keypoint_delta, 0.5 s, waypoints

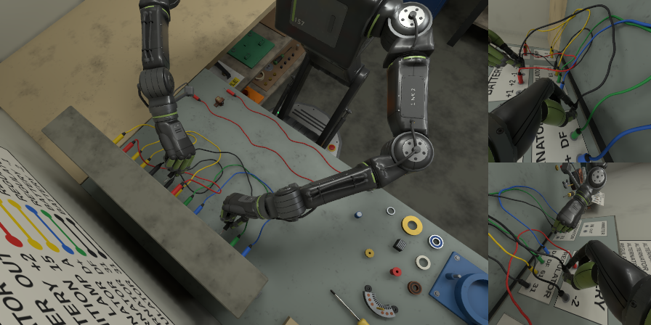R -216 714 269, -40 78 -48, 77 0 -64, 0, tips 14 36 124, 16 59 126, 6 44 65, -10 42 58, -22 41 52. L -78 838 152, -41 78 -47, 76 1 -65, 1, tips 15 -36 125, 16 -58 127, 7 -44 65, -10 -42 57, -22 -41 52. Base. Camera 922, -4 93 37, 100 5 0

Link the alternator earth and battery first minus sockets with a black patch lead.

R490499489506503502499503507t501508498i501493498m500500500r500500500l501500499 L494499492500503504507503498t501492497i501509497m500500500r500500500l500500499 B500500500
